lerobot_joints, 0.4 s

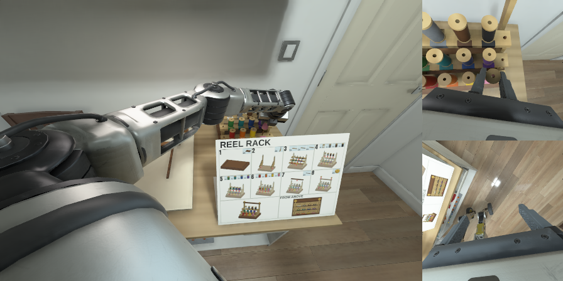R joints 101 71 -93 114 -84 95 -137, 387 -314 264, 0 0 -100, 0 -100 0, 110. L joints 82 11 -98 37 60 -60 68, 707 207 143, 50 27 -82, 49 -87 1, 28. Torso joints 469. Base. Head 40 43. Camera 104 53 547, 56 47 -68, 64 -77 0
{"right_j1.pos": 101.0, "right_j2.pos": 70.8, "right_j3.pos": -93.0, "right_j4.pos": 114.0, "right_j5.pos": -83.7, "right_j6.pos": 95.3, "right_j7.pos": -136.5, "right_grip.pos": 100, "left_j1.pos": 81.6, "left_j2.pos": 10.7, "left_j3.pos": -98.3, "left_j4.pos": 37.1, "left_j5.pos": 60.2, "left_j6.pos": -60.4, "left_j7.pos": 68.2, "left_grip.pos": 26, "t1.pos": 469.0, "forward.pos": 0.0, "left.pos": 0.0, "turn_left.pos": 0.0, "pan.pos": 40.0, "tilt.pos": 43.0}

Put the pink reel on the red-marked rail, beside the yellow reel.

{"right_j1.pos": 101.0, "right_j2.pos": 70.8, "right_j3.pos": -93.0, "right_j4.pos": 114.0, "right_j5.pos": -83.7, "right_j6.pos": 95.3, "right_j7.pos": -136.5, "right_grip.pos": 100, "left_j1.pos": 81.4, "left_j2.pos": 10.8, "left_j3.pos": -98.3, "left_j4.pos": 37.2, "left_j5.pos": 60.1, "left_j6.pos": -60.2, "left_j7.pos": 68.2, "left_grip.pos": 0, "t1.pos": 469.0, "forward.pos": 0.0, "left.pos": 0.0, "turn_left.pos": 0.0, "pan.pos": 40.0, "tilt.pos": 43.0}
